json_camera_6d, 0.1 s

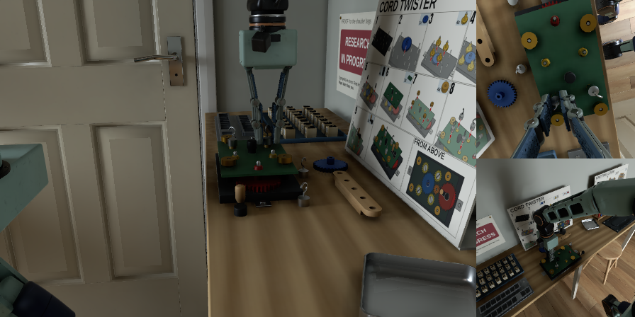R 54 -49 790, 2 95 31, -100 4 -7, 17. Base. Camera 261, -2 -95 -30
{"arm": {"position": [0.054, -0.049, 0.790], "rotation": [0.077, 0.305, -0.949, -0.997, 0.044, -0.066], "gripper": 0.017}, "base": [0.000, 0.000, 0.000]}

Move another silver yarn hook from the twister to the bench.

{"arm": {"position": [0.054, -0.063, 0.785], "rotation": [0.077, 0.305, -0.949, -0.997, 0.046, -0.066], "gripper": 0.000}, "base": [0.000, 0.000, 0.000]}
